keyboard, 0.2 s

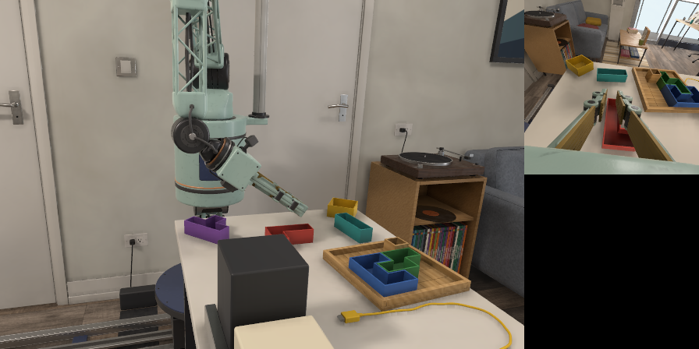R 101 357 996, 79 58 19, 25 -1 -97, 24. Camera 455, 1 26 96, 100 -3 0

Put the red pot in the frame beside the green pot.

> a5 f1 w4
